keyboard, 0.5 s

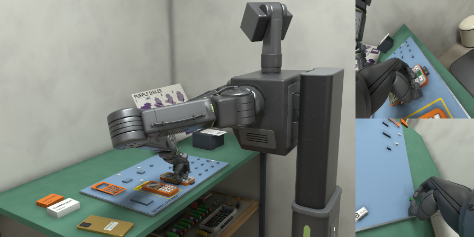R -87 534 1581, 0 100 0, -95 0 -31, 0, tips 15 31 91, 16 48 92, 5 36 59, -8 35 52, -18 33 47. L 0 524 1225, 0 100 -1, -51 -1 -86, 5, tips 15 -26 91, 15 -52 92, 5 -36 62, -8 -34 55, -18 -33 50. Base. Camera 545, -1 23 97, 100 3 0

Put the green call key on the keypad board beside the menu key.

R> d5 r24 s24 e4 L> a22 r16 w7 q8
